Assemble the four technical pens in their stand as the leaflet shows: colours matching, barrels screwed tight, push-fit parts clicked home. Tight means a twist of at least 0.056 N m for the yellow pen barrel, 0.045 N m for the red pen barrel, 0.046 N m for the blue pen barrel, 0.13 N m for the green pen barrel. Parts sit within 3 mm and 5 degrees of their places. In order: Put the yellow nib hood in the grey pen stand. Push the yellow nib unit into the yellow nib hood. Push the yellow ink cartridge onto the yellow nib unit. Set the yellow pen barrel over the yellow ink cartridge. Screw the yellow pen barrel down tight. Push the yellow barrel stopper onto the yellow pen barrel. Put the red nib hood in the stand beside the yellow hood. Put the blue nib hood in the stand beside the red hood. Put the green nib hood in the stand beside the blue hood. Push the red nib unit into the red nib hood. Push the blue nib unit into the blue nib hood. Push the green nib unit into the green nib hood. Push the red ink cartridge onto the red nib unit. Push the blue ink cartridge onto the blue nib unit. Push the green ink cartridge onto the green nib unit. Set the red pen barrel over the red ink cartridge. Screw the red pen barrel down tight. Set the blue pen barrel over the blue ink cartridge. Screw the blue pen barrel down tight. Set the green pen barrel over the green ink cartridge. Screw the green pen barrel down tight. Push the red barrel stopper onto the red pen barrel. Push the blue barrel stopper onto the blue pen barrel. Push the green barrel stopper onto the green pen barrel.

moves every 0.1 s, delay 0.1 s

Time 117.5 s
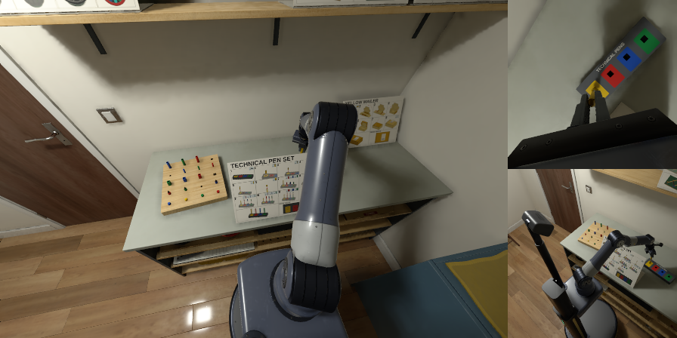C549 R566661420512597523589500455013e547559335 E491549

R500510499
R500506499
R500504499
hold
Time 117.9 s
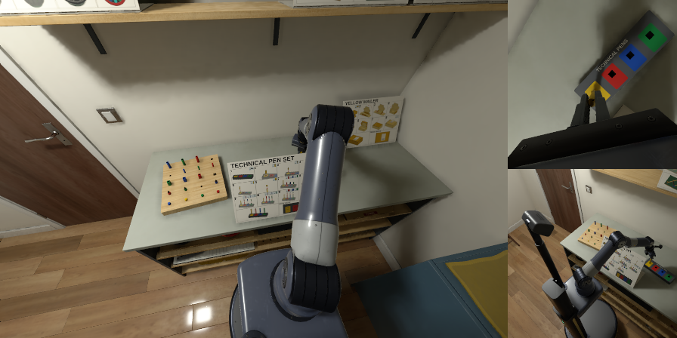C549 R566666420512597523589500455013e547561337 E491549

R500500499
hold
hold
R500500499500500500510
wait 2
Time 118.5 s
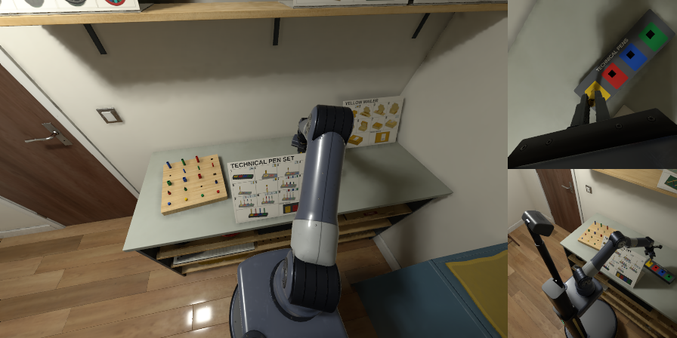C549 R566667420512597523589500455013e547562337 E491549

hold
R500499499498496501500
R500499499494490503500
R500499499491486504500
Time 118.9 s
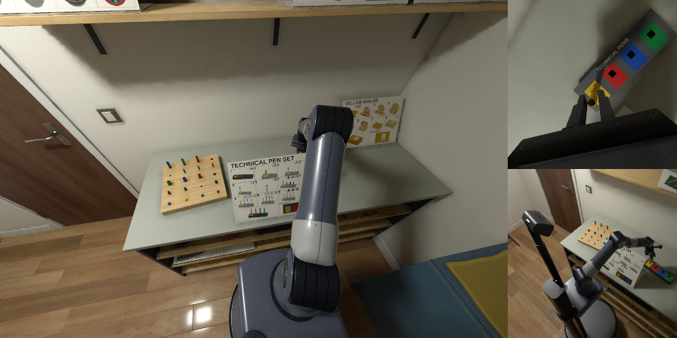C549 R566667420511597522590500457023e547562338 E491549

R500499498489485504500
R500499498489485503500
R500499498489485502500
R500499498491488502500
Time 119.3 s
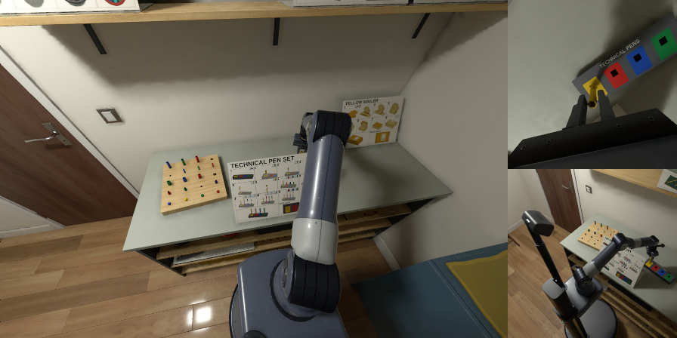C549 R566667420503599510597500475023e550568341 E491549

hold
hold
hold
R500499499500500500477
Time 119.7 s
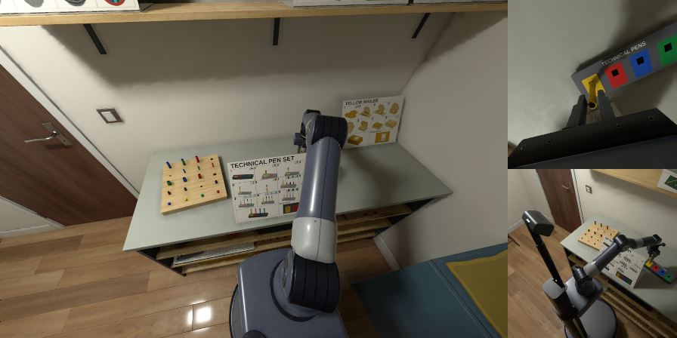C549 R566667419500600500599500489023e551572344 E491549

hold
hold
hold
R500499499500504500500
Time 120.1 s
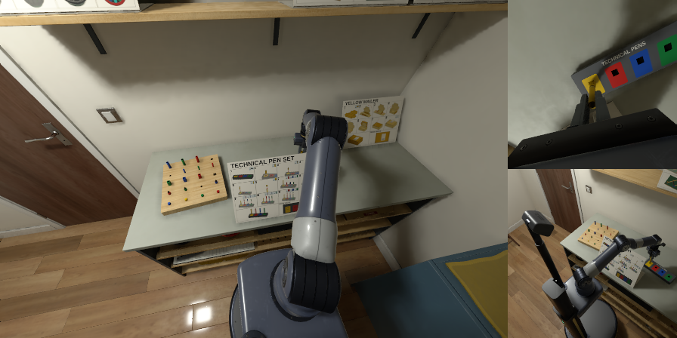C549 R566667419500600500599500489013e551572344 E491549

R500500499500511500500
R500500499500525500500
R500500499501541500500
R500500499501550500500
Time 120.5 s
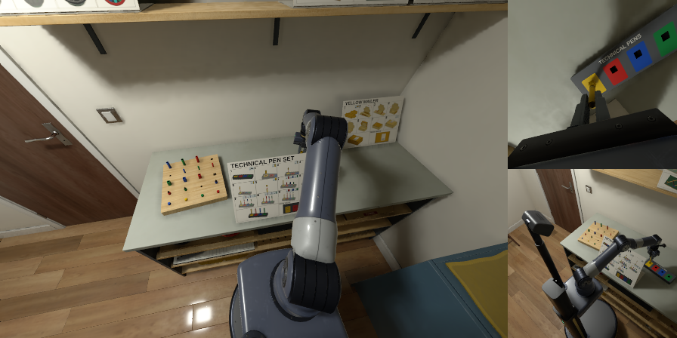C549 R566667419500600500595500469013e551572344 E491549

R500500500500554500500
R500500500500554500500
R500500500501554500500
R500500499501554500500
